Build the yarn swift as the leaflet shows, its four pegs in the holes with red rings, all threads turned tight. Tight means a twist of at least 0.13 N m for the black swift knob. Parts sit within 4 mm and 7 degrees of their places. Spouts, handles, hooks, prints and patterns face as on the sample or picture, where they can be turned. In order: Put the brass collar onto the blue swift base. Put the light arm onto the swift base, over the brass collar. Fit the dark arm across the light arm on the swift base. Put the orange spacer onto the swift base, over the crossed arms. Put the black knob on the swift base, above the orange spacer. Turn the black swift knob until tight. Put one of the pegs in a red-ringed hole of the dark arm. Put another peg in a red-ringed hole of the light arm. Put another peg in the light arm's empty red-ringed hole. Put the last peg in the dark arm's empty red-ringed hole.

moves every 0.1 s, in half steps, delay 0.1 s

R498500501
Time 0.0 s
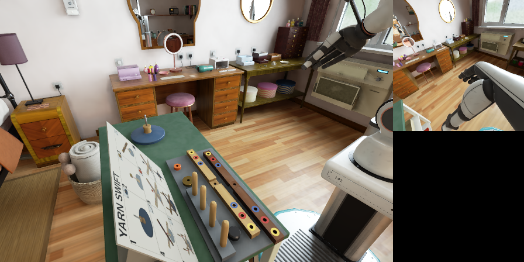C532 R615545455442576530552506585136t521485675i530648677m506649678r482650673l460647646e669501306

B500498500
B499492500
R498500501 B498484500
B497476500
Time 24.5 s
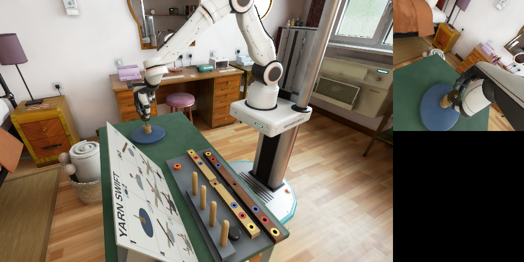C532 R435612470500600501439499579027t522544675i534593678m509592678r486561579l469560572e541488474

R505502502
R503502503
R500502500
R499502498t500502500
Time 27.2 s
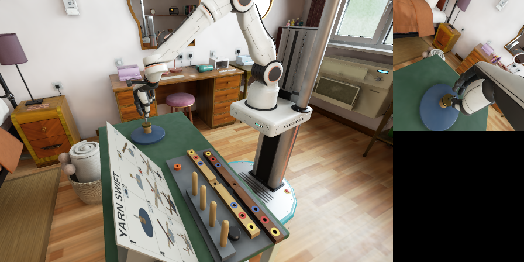C532 R435609469500600500439500579016t521546676i534584678m509584678r486557594l470555585e541488475

Rt500504500i500494500m500495500
Rt500504500i500494500m500495500
Rt500504500i500495500m500495500
Rt500501500i500501500m500503500
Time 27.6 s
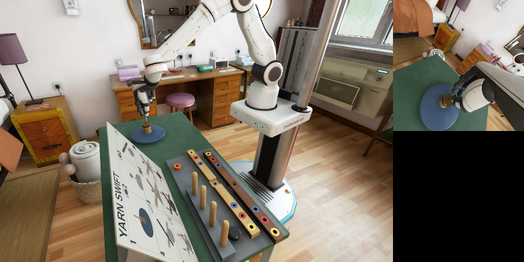C532 R435609470500600500439500579004t522552676i534576679m509577678r486557594l470555585e541488475

R503484501t500494500i500515501m500511500
R503466501t500488500i499514499m500516500
R513450488t500484500i499517500m500517500
R528446474t500488500i500512499m500512500
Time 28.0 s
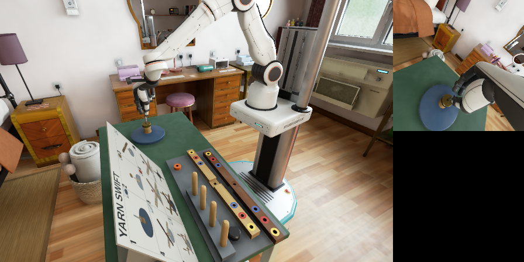C532 R435606470500600500439500579018t522547676i534586679m509586678r486557594l470555585e543486475

R548458453500496500500
R566478433499490498500
R572496426500480496500
R569506431500472496500
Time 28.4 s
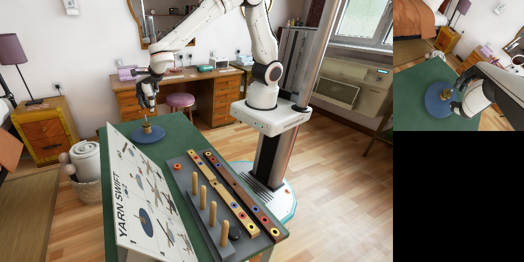C532 R447597457500600500435500576041t522535676i534598678m509598678r486557594l470555585e555481474

R565512435500466494500
R558512440500462494500
R553512444500462494500
R554514446500462494500
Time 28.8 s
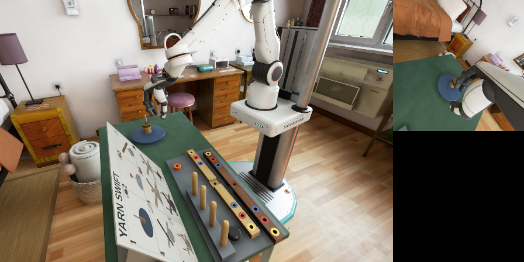C532 R458599445502600502419501559041t522535676i534598678m509598678r486557594l470555585e561479474

R556516445501462493500
R554518446502462495500
R554520446500462496500
R554518446500464496500
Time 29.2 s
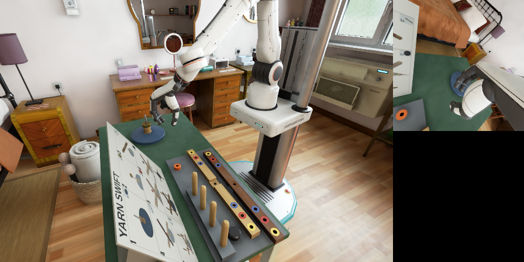C532 R470603433505600505406503534042t522535676i534598678m509598678r486557594l470555585e567477475

R553518444502464495500
R551520445502462495500
R554522446502462495500
R555522448500464496500
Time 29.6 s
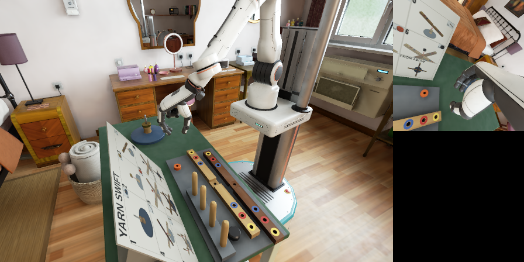C532 R481607421506599509400505507042t522535676i534598678m509598678r486557594l470555585e570476474

R554522446500464496500
R552522447503462497500
R555526444503462497500
R558528440503464497500
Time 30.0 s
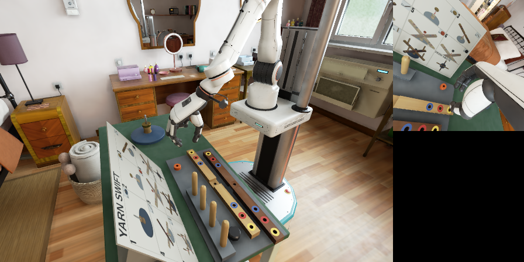C532 R493612409505599514402508479042t522535676i534598678m509598678r486557594l470555585e572476472

R563532436501468497500
R566536433499476498500
R561536441499486498500
R551534449
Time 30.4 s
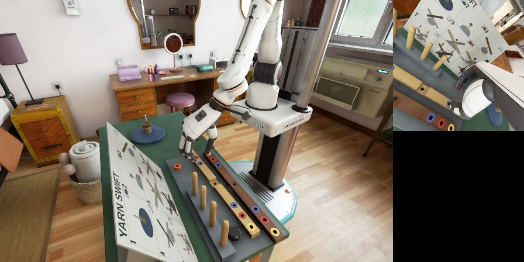C532 R506619396502598517410510458042t522535676i534598678m509598678r486557594l470555585e571478466

R537530464
R523526478
R511518489
hold
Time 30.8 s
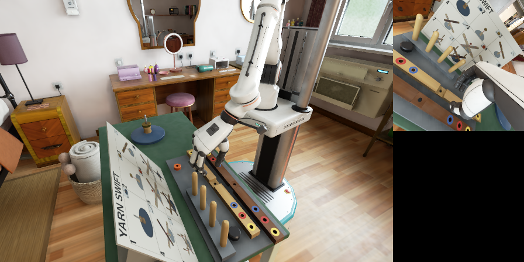C532 R514626387502598518411510456042t522535676i534598678m509598678r486557594l470555585e571481458

hold
hold
hold
hold
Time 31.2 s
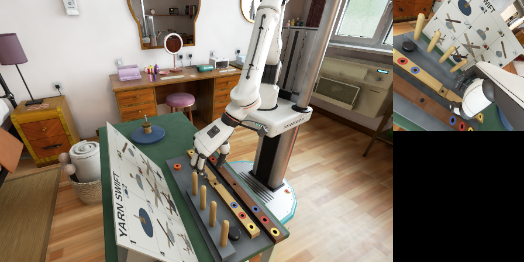C532 R515627386503599517411510456042t522535676i534598678m509598678r486557594l470555585e571481457

hold
hold
hold
R500500504
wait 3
R499510503
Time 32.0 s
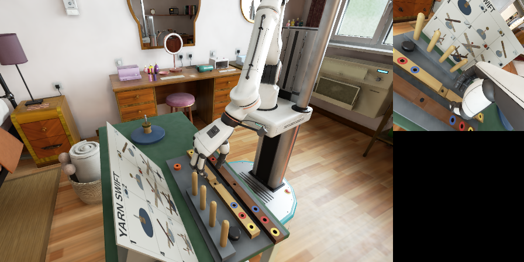C532 R514627387503599517411510456042t522535676i534598678m509598678r486557594l470555585e571481457

R496524501501500497500
R496530501
R496526501
R500522504
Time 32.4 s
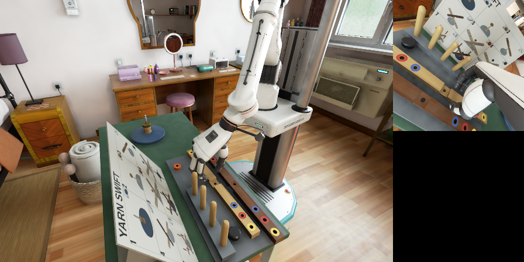C532 R514632387504598518411512456042t522535676i534598678m509598678r486557594l470555585e568483454

R501518502
R501510502
R501502502
hold
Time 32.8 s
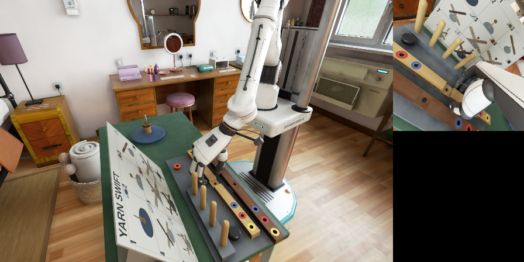C532 R514636387504598518411511456041t522535676i534598678m509598678r486557594l470555585e567485451

hold
Rt500503500i500499500m500497500
Rt500505500i500496500m500495500
Rm500495500
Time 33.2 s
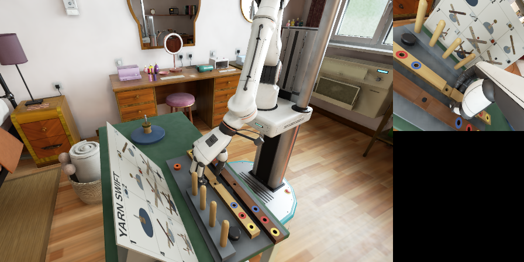C532 R514636387504598518411511456039t522537676i534597678m509596678r486557594l470555585e567485451

Rt500504500i500496500m500495500
Rt500503500i500496500m500495500
Rt500503500i500496500m500499500
Rt500499500i500496500m500501499
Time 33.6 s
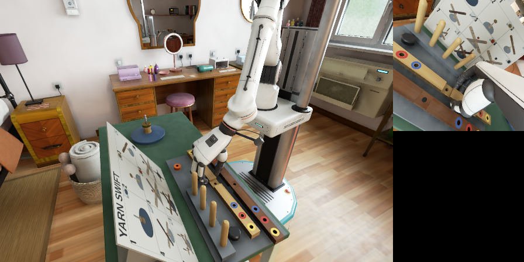C532 R514636387504598518411511456030t522540677i534592678m509591678r486557594l470555585e567485451

Rt500504499i500499500m500497499
Rt501514496i499495498m500492497r500501497l500501497
Rt502524493i498491497m499488496r500500496l501500496
Rt502525493i498490497m499488496r500500496l501501496
Rr500500496l501501496
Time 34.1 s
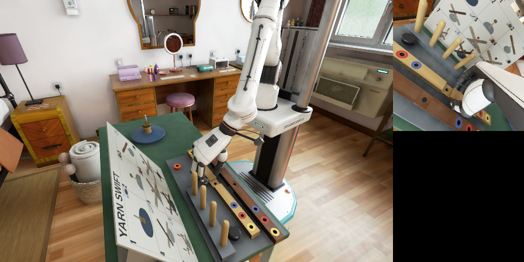C532 R514636387504598518411511456027t522542676i533591677m509590678r486557590l470556581e567485451

Rt502523493r500500496
Rr500501496l500501497
Rr500501496l500501497
R499494503
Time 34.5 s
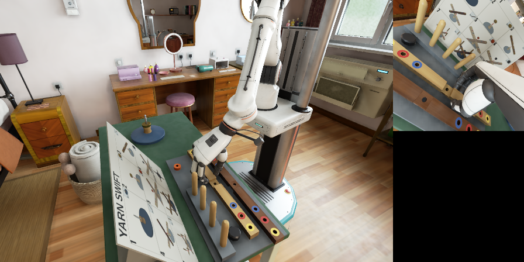C532 R514636387504598518411511456027t522543676i533591678m509590678r486558585l470558577e567485451

R500480504m499487495r499501496l500501497
R500464511
R498452538i499489497r500501497l500501497
R494448567
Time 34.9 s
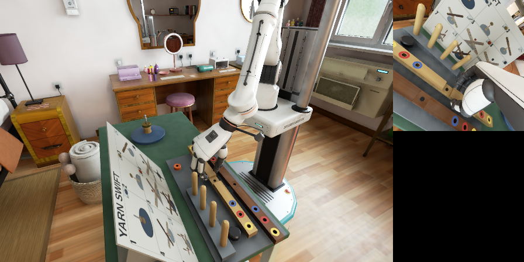C532 R514631388504598518411511456027t522543676i533591678m508590678r486559581l469559574e568483454

R489450586500502500500r500502498
R483456593500506500500
R476460596500512500500
R470460596500518500500
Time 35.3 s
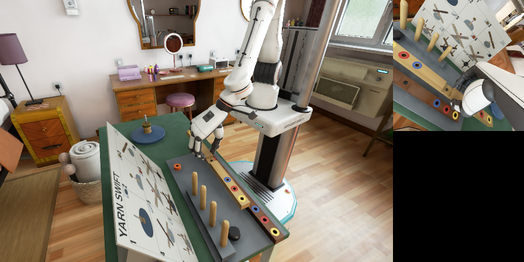C532 R511620407504599517410510458027t522543676i533591678m508590678r486560579l469559572e574476470

R462462593503522501500
R457464591503526501500
R451464588501526502500
R447464588501526502500
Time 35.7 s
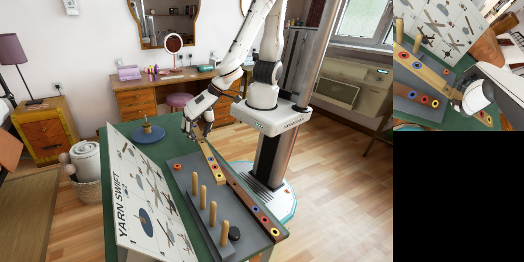C532 R501612429506599515403510476027t522543676i533591678m508590678r486560579l469559572e582473485

R441466584503526503500t500522493r499501500
R437468579503526503500
R432468577501526504500
R429468576501526504500
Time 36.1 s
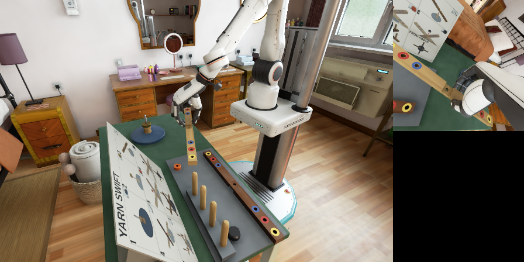C532 R490606444508599514401509493027t522543676i533591678m508590678r485561579l469559572e584473488

R423470572501526504500
R422474568503526503500
R418476565503526503500
R414478560501526504500
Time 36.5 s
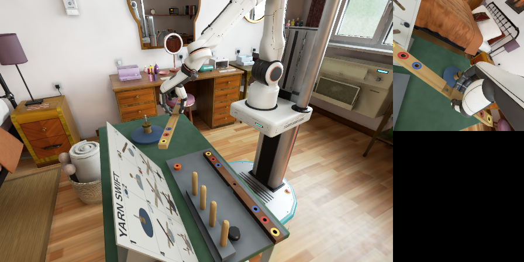C532 R474600459510599512401508512027t521543676i533591678m508590678r485561579l469559572e580473487

R409482558501524504500
R408486554501520504500
R409492547503512503500
R409498543503508503500
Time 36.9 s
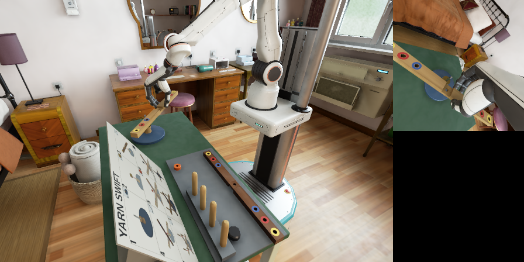C532 R454597471511599511404508528027t521543676i533591678m508590678r485561579l469559572e568475485

R423510533501504504500
R438518523
R460522514
R479522506
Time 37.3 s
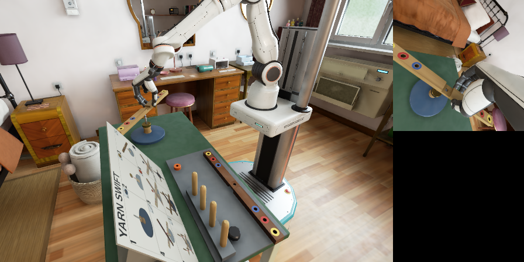C532 R439601478511599511405507530027t521543676i533591678m508590678r485561579l469559572e552481484

R492514501
hold
R502498499
hold
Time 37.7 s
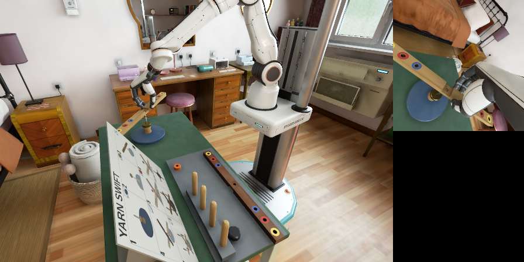C532 R437603478510599512405506530027t521543676i533591678m508590678r485561579l469559572e550482483

hold
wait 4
R504498499
hold
hold
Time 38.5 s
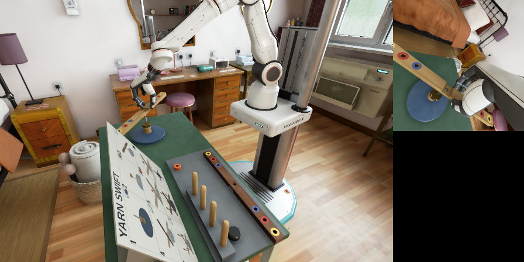C532 R437603478510599512405506530027t521543676i533591678m508590678r485561579l469559572e551481483

hold
R503502501496500501500
R502506499494500502500
R502510499494500502500
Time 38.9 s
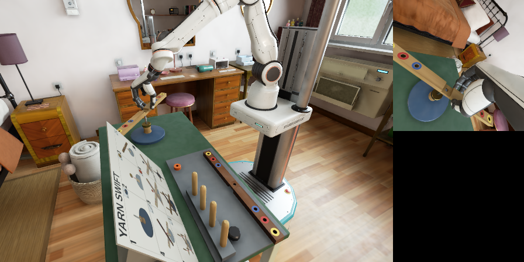C532 R438604478510599510405506530027t521543676i533591678m508590678r485561579l469559572e551481483

R502510499
R503512501
R503512501
R503512501
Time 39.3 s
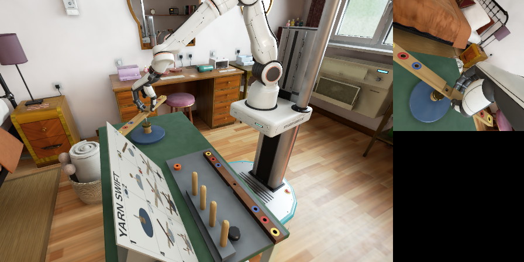C532 R438607478509599509405506530027t521543676i533591678m508590678r485561579l469559572e549482483

R501512502
R501512502
R503510501
R502504499
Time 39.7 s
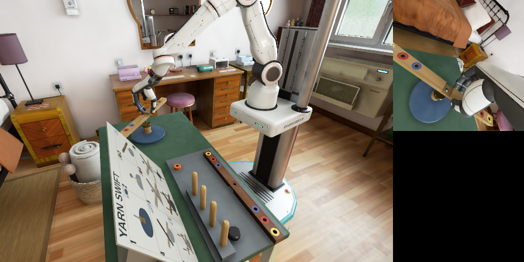C532 R437610478509599509405506530027t521543676i533591678m508590678r485561579l469559572e548483483

hold
hold
hold
R503508501498500501500
R503520501496500501500t500521494m500486494
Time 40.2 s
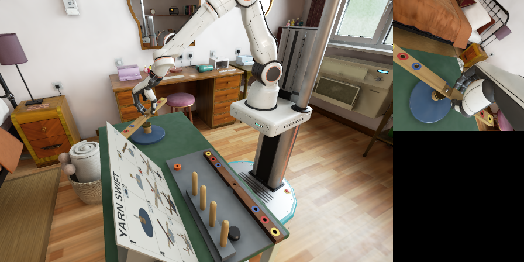C532 R437611478509599509405506530026t521543676i533591678m508590678r485561579l469559572e547483483

R503526501
R503520501
R503516501
R503512501498500501500
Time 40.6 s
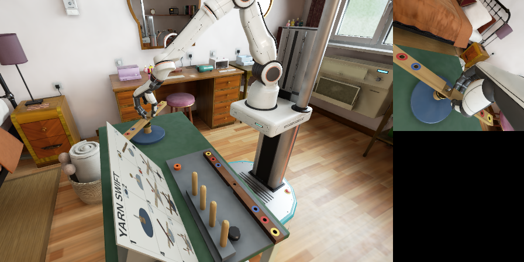C532 R438616478508599507405506530027t521542676i533590678m509590678r485561579l469559572e545485483

R503510501
R503508501
R502504499
R502500499
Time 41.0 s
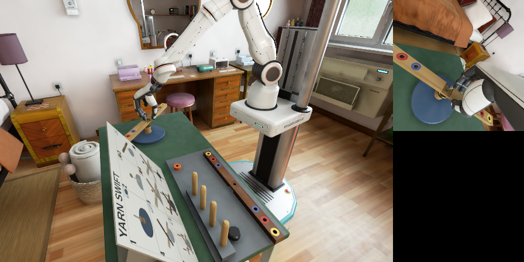C532 R438619478508599507405506530027t521542676i533590678m509590678r485561579l469559572e544485483

hold
hold
Rt500511497i499495498m500493497
Rt500499500i500499500m500499500
Ri500501500m500501500
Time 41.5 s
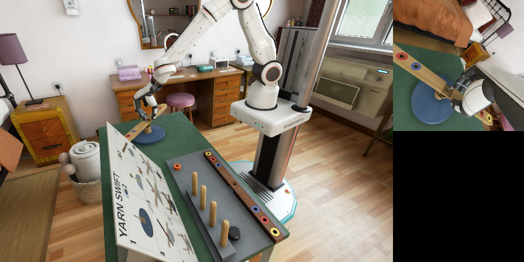C532 R438619478508599507405506530027t521542676i533590678m509590678r485561579l469559572e543485483

Rt500499500i500502500m500502500
Rt500499500i500502500m500502500
Rt500498500i500503500m500503500
Rt500492500i500508500m500508500r500498505l501498504
Ri500507500l500498505
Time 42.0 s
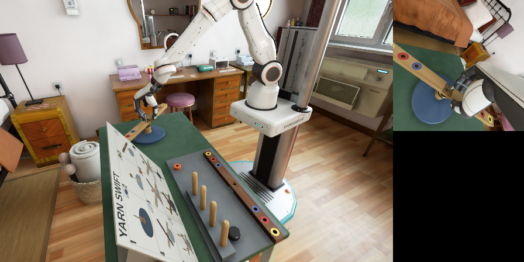C532 R438619478508599506405506530035t521539676i533594678m509594678r485561580l469559572e543485483

Rt501495500r501496506l501498508
Rr500498507l501498506
Rr500499506l500500504
Rr500501505l500500502
